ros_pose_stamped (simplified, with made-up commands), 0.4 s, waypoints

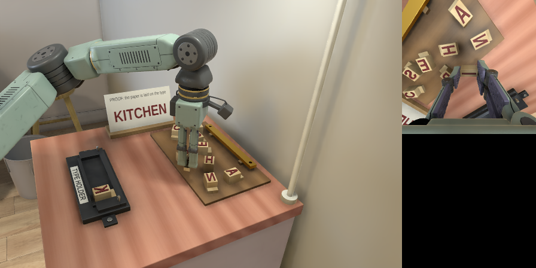R 708 -23 71, 0 0 -100, -68 -73 0, 33. Base. Camera 421 -553 495, 43 74 -52, 88 -48 6
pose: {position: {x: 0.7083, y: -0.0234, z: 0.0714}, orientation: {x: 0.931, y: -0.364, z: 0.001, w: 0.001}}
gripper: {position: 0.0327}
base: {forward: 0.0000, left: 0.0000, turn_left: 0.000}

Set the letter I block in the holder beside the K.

pose: {position: {x: 0.6496, y: -0.0165, z: 0.0986}, orientation: {x: 0.998, y: -0.066, z: -0.001, w: 0.001}}
gripper: {position: 0.0269}
base: {forward: -0.0002, left: -0.0001, turn_left: 0.000}
